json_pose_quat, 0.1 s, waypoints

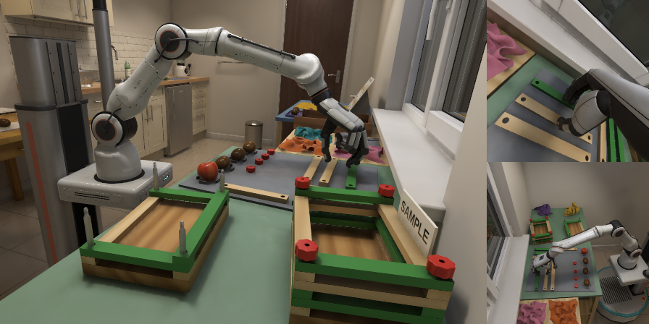R 817 47 58, -3 0 -100, 98 -20 -3, 46, tips 21 32 176, 33 99 178, 8 99 178, -14 57 93, -30 55 85. Base. Camera 689 -908 347, -18 93 -32, 98 20 4
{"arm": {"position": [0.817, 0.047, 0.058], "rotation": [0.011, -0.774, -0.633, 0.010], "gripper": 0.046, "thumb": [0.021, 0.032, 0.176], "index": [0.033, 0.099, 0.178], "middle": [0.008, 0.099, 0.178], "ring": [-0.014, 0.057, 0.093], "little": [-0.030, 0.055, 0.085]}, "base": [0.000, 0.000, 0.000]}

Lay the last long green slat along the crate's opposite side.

{"arm": {"position": [0.825, 0.045, 0.058], "rotation": [0.012, -0.774, -0.634, 0.010], "gripper": 0.032, "thumb": [0.021, 0.041, 0.176], "index": [0.033, 0.094, 0.178], "middle": [0.008, 0.094, 0.178], "ring": [-0.014, 0.058, 0.093], "little": [-0.031, 0.056, 0.084]}}
